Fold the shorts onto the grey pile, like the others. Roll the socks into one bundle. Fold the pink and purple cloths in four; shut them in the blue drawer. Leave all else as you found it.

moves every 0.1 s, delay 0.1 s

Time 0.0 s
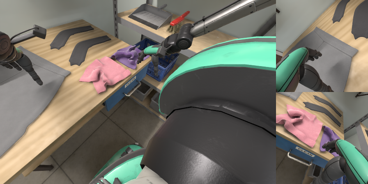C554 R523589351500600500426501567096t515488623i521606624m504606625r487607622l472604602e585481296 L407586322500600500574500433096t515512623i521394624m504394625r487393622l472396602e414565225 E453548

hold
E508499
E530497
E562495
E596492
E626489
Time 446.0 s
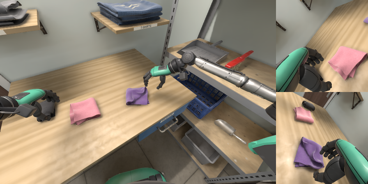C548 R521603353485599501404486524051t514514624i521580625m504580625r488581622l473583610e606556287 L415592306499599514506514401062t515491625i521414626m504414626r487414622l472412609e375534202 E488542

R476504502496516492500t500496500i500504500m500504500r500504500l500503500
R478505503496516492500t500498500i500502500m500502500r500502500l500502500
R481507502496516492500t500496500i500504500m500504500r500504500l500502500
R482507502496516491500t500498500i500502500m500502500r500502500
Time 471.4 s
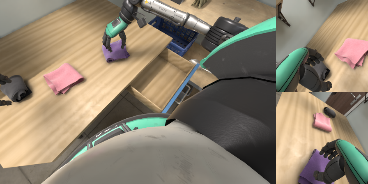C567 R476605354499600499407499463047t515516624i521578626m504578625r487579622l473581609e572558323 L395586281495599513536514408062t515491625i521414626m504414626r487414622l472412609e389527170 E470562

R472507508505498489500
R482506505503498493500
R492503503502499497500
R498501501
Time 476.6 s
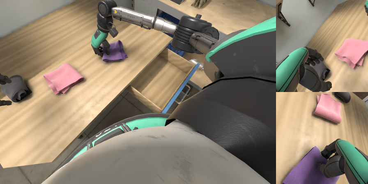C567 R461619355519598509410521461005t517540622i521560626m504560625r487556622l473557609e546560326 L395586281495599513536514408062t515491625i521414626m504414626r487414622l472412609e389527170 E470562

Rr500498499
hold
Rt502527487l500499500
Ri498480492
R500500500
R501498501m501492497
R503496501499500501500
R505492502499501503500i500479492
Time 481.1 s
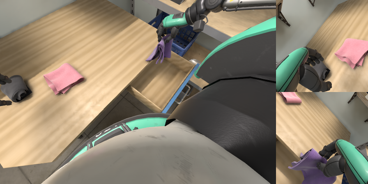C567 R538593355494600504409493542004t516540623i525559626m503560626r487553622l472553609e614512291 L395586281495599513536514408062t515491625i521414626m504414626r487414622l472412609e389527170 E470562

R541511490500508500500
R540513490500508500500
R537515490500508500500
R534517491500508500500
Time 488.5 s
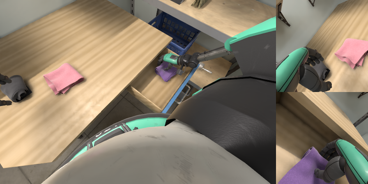C567 R550649360483598513423479561038t515521624i521573625m504573625r487574621l473576609e605536307 L395586281495599513536514408062t515491625i521414626m504414626r487414622l472412609e389527170 E470562

hold
R500496500t500499500i500501500m500501500r500501500l500502500
R500492500i500501500r500501500
R500486500
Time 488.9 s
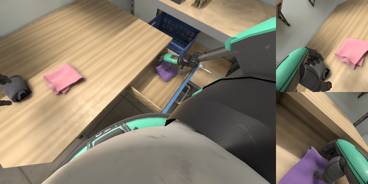C567 R550648360484598513423479561042t515518624i521575625m504576625r487576621l473579609e606536306 L395586281495599513536514408062t515491625i521414626m504414626r487414622l472412609e389527170 E470562

R500483500
R500486500
hold
hold
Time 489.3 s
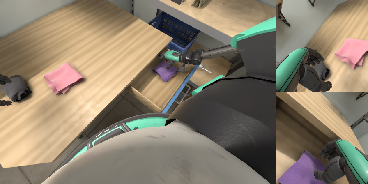C567 R550643360484598513423479561043t515518624i521576625m504576625r487576621l473579609e609534302 L395586281495599513536514408062t515491625i521414626m504414626r487414622l472412609e389527170 E470562

hold
hold
R501498499
R501494499
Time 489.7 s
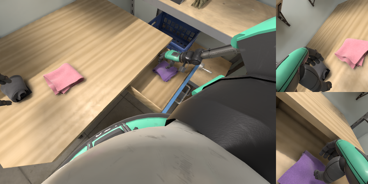C567 R550643360483598513423479561043t515518624i521576625m504576625r487576621l473579609e609534302 L395586281495599513536514408062t515491625i521414626m504414626r487414622l472412609e389527170 E470562

R502488499
R502483498
R504477496
R505474494500499501500
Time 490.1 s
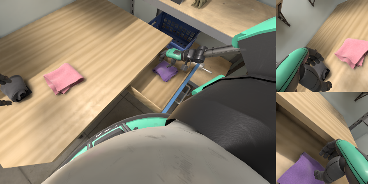C567 R551638359484598513423479561043t515518624i521576625m504576625r487576621l473579609e612533298 L395586281495599513536514408062t515491625i521414626m504414626r487414622l472412609e389527170 E470562

R506469491501497502500
R505466488502496503500e508476481
R503466487503496503500
R499469487502495503500
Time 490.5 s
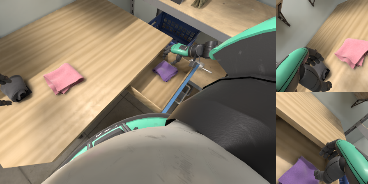C567 R553625356480597515422475557043t515518624i521576625m504576625r487576621l473579609e616526290 L395586281495599513536514408062t515491625i521414626m504414626r487414622l472412609e389527170 E470562

R492474490501490503500
R485479492500485502500
R477482493500481502500
R470483493500481501500
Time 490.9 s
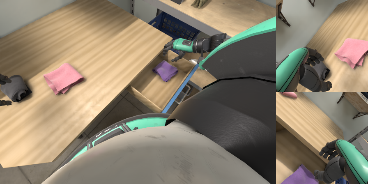C567 R549614352475596513415472544043t515518624i521576625m504576625r487576621l473579609e617518287 L395586281495599513536514408062t515491625i521414626m504414626r487414622l472412609e389527170 E470562

R463485493500481501500
R458486492500481501500
R456488492500481502500
R455490493500481501500
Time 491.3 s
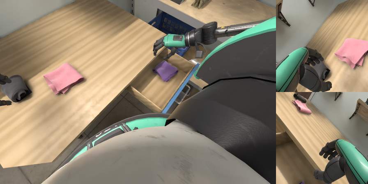C567 R533609348471596506406471520043t515518624i521576625m504576625r487576621l473579609e614518293 L395586281495599513536514408062t515491625i521414626m504414626r487414622l472412609e389527170 E470562

R455492493500482501500
R454494492500483500500t500499500m500501500r500501500
R453495492500484500500
R451495491501486499500
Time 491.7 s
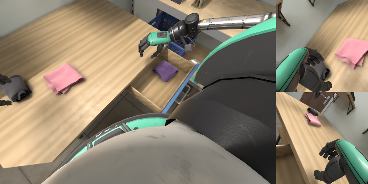C567 R513606344470595498405470493043t515517624i521576625m504577625r487577621l473579609e609531303 L395586281495599513536514408062t515491625i521414626m504414626r487414622l472412609e389527170 E470562

R449495491501486498500e477536523
R446496491501486498500i500501500e469536526
R444496492501486498500
R444498491500487499500
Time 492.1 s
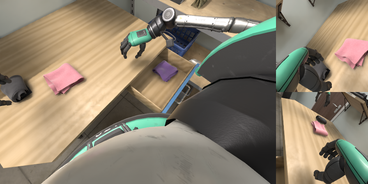C567 R494605341473596494407473477044t515517624i521576625m504577625r487577621l473579609e601543310 L395586281495599513536514408062t515491625i521414626m504414626r487414622l472412609e389527170 E470562

R445497490501487499500
R445498490501486498500t500499500l500501500
R447498490501486498500
R449499490501487498500
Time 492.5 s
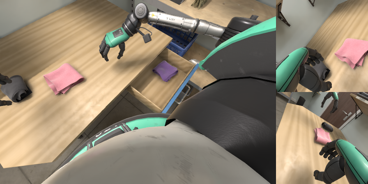C567 R472604337477597489412475459045t515517624i521577625m504577625r487577621l473579609e582555320 L395586281495599513536514408062t515491625i521414626m504414626r487414622l472412609e389527170 E470562

R452499491501489499500
R453500491501490499500
R454501491501491499500
R455502490502491499500
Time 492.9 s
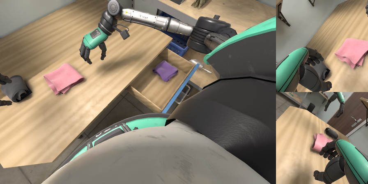C567 R453604333482597487420477445045t515516624i521577625m504577625r487577621l473580609e560559326 L395586281495599513536514408062t515491625i521414626m504414626r487414622l472412609e389527170 E470562

R457503491502491499500
R458505491501491499500
R460505491501491499500
R463505491502492499500
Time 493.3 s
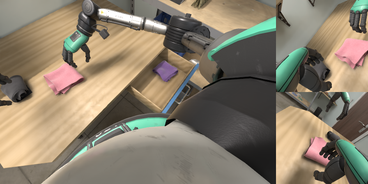C567 R433606328486598485428480434045t515516624i521577625m504577625r487577621l473580609e533559325 L395586281495599513536514408062t515491625i521414626m504414626r487414622l472412609e389527170 E470562

R472504494502494500500
R482503496501496500500
R492500499
hold
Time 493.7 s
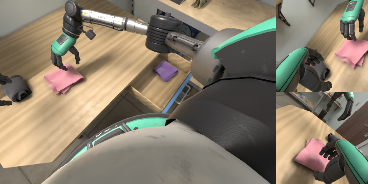C567 R425608326487598486432481429045t515516624i521577625m504577625r487577621l473580609e522557322 L395586281495599513536514408062t515491625i521414626m504414626r487414622l472412609e389527170 E470562

hold
R500500500
hold
R500501499
R500502499
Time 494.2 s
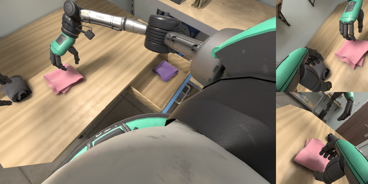C567 R425608326487598486432481429045t515516624i521577625m504577625r487577621l473580609e521557322 L395586281495599513536514408062t515491625i521414626m504414626r487414622l472412609e389527170 E470562

R501505498
R500509497
R500512496499499501500
R499513496
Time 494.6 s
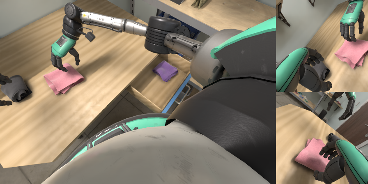C567 R425610326487598486432481429045t515516624i521577625m504577625r487577621l473580609e521558321 L395586281495599513536514408062t515491625i521414626m504414626r487414622l472412609e389527170 E470562

R499513497
R499514497500499500500
R499513498t500501500l500499500
R498512497
